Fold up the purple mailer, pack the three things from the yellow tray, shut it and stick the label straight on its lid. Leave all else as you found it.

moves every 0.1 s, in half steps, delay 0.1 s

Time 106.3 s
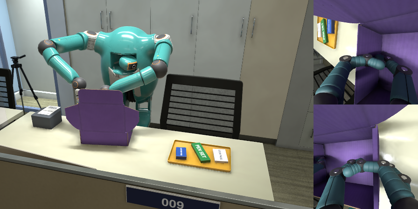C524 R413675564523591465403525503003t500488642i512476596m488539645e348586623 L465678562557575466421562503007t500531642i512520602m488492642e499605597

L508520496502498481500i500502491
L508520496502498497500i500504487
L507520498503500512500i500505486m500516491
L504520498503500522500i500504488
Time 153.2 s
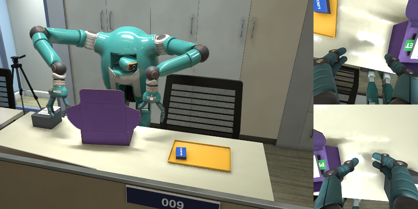C524 R375657566498594466401503514032t500475645i512524647m488524647e333570638 L496661567499600490400499504091t500555646i512447647m488447647e558585612

L577502433e512498511
L567504420
L562500414497500500500
L558512416
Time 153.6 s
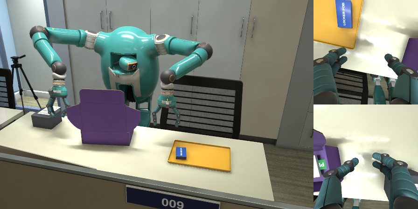C524 R375657566498594466401503514032t500475645i512524647m488524647e333569638 L514661553499599489400500504091t500555646i512447647m488447647e562584615

L556518415497500500500
L554536421496500499500
L549560431
L535562449
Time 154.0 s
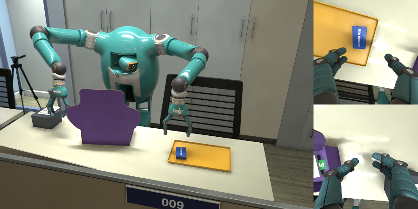C524 R375657566498594466401503514032t500475645i512524647m488524647e334570638 L526666535498599488400499504091t500555646i512447647m488447647e555590610

L518536473
hold
hold
hold
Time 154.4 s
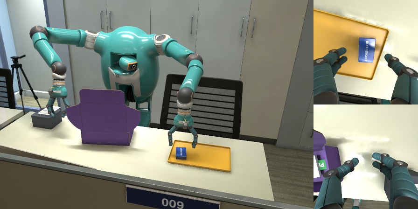C524 R375657566498594466401503514032t500475645i512524647m488524647e334570638 L531675529499599487400499504091t500555646i512447647m488447647e549596606

L498510499
L497520498
L497524498
L498522499
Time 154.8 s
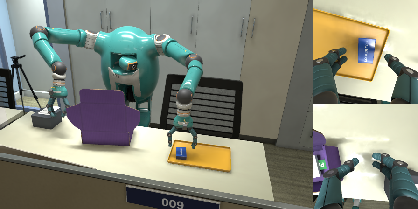C524 R375657566498594467401503514032t500475645i512524647m488524647e334570638 L531677528499599487400499504091t500555646i512447647m488447647e548598606

L500522500
L501522498
L504520498
L508516499
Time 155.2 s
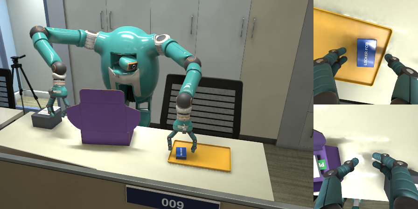C524 R375657566498594467401503514032t500475645i512524647m488524647e334570638 L531681528499599487400500504091t500555646i512447647m488447647e547600605

L520514500
L526512499
L526510499
L521506498
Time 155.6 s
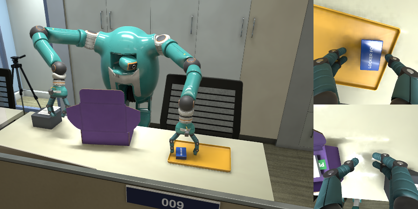C524 R375657566498594466401503514032t500475645i512524647m488524647e334570638 L535685528499599487400499504091t500555646i512447647m488447647e547603606

L511494498
L503478500
L487458500
L476448502
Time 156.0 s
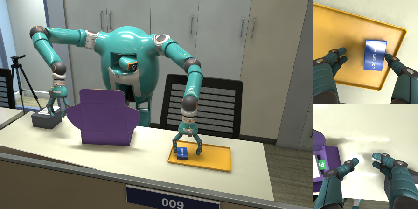C524 R375657566498594467401503514032t500475645i512524647m488524647e334570638 L537682528499599487400500504091t500555646i512447647m488447647e548600606

L479466502
L492488501
hold
hold
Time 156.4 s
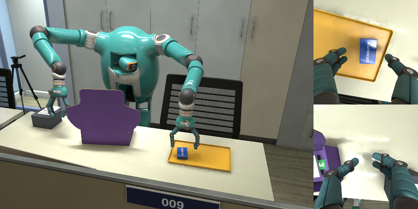C524 R375657566498594467401503514032t500475645i512524647m488524647e334570638 L533676528499599487400500504091t500555646i512447647m488447647e549598606

L498518499506500499500t500494500i500504500m500504500
L494534498510500497500i500505500m500505500
L491540498508500496500i500505500m500505500
L491534498i500505500m500505500
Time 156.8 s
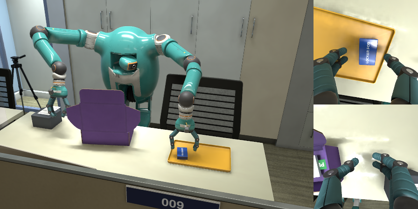C524 R375657566498594466401503514032t500475645i512524647m488524647e334570638 L533680528500600491400500504085t500551646i512449647m488449647e545600604

L493526500t500499500i500505500m500505500
L493516500t500499500i500505500m500505500
L492508501t500498500i500505500m500505500
L490504500t500497500i500505500m500505500
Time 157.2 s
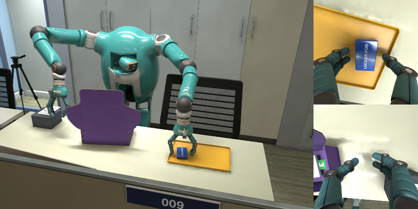C524 R375657566498594466401503514032t500475645i512524647m488524647e334570638 L531686528501600492400501504075t500548646i512455647m488455647e541604603

Lt500497500i500505500m500505500
Lt500497500i500505500m500505500
Lt500497500i500505500m500505500
Lt500496500i500505500m500505500
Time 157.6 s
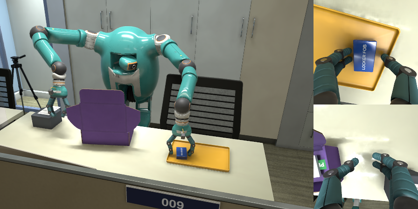C524 R375657566498594467401503514032t500475645i512524647m488524647e334570638 L530686528501600492400501504067t500545646i512461647m488461647e540604603

L500500500t500495500i500505500m500505500
L499500502t500495500i500505500m500505500
L497500500t500495500i500505500m500505500
L497500500t500495500i500505500m500505500
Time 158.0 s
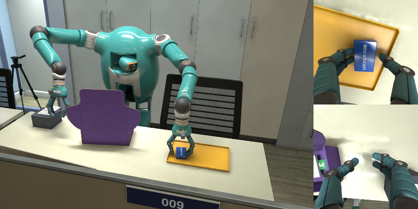C524 R375657566498594467401503514032t500475645i512524647m488524647e334570638 L530686528501600492400501504056t500539646i512466647m488466647e540604603

Lt500495500i500505500m500505500
Lt500495500i500505500m500505500
Lt500495500i500505500m500505500
Lt500498500i500501500m500501500
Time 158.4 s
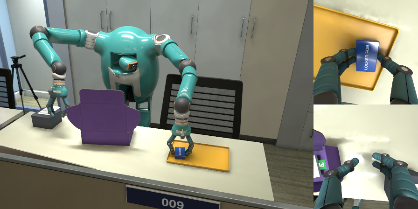C524 R375657566498594467401503514032t500475645i512524647m488524647e334570638 L530686528501600492400501504046t500535646i512471647m488471647e540604603

L500488500t500493499i500505499m500505499
L500472500t500488497i500508498m500508498
L500448500t500486496i500510497m500510497
L500434500t500485496i500512497m500511497
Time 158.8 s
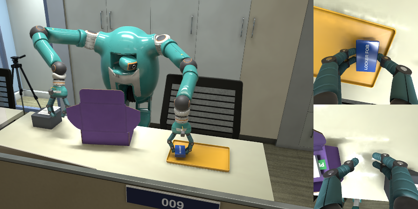C524 R375657566498594467401503514032t500475645i512524647m488524647e334570638 L530680528501600492400502504044t500533645i512472647m488471647e543600603

L500450500t500486497m500512497
L499480502
hold
hold
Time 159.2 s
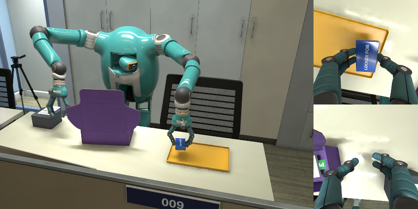C524 R375657566498594467401503514032t500475645i512524647m488524647e334570638 L530673528501600492400502504044t500533645i512472647m488472646e545597604

L486490532
L470480567
L463476587e569456539
L459476592
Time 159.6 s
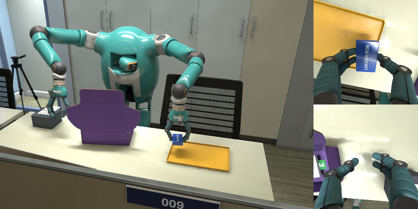C524 R375657566498594466401503514032t500475645i512524647m488524647e333570638 L524670540501600491400502504044t500533645i512472647m488472646e555591609

L458476593502500501500
L458472593
L451474589
L440478580502500501500
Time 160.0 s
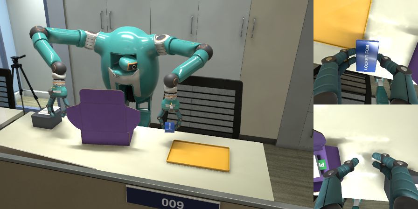C524 R375657566498594466401503514032t500475645i512524647m488524647e333570638 L515664559501600491400501504044t500533645i512472647m488472646e564584616

L423484563
L409488539502500501500
L400492518e449506457
L395496504e433508450
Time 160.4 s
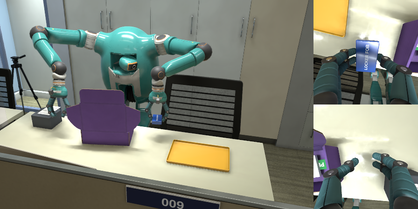C524 R375657566498594467401503514032t500475645i512524647m488524647e333570638 L499661569500600492400501504044t500533645i512472647m488472646e561584614

L394500498502500501500e424512451
L394500498e421514456
L395498497e418512459
L394498496499500502500e415512464
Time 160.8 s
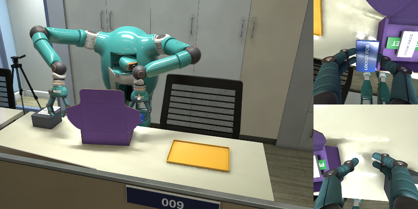C524 R375657566498594466401503514032t500475645i512524647m488524647e333570638 L476661569500600493400500504044t500533645i512472647m488472646e545586603

L394500498e411512469
L394498498e408508476
L397502498
L398504496499500502500
